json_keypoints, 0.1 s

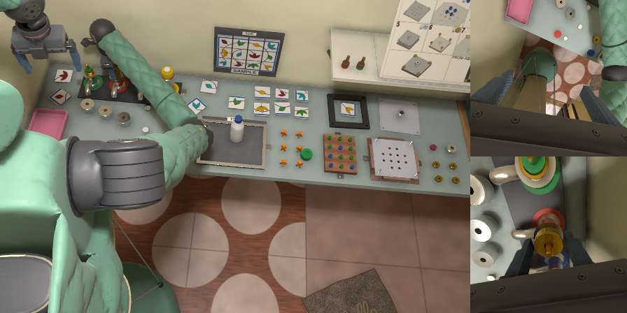R 806 -93 892, 0 -1 -100, 99 -11 0, 51. L 444 -37 1347, 0 0 -100, 0 -100 0, 110. Camera -303 -366 2200, 47 -10 -88, -11 -99 6
{"right": {"points": [805.8, -92.7, 1012.2, 771.0, -89.5, 892.1, 841.7, -97.1, 892.4]}, "left": {"points": [443.7, -37.2, 1466.9, 443.5, -101.9, 1346.8, 443.5, 28.1, 1347.1]}}

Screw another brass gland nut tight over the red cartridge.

{"right": {"points": [806.4, -94.5, 1012.5, 773.3, -107.6, 892.5, 839.0, -80.4, 892.5]}, "left": {"points": [443.6, -37.2, 1467.1, 443.3, -101.8, 1346.9, 443.3, 28.2, 1347.3]}}
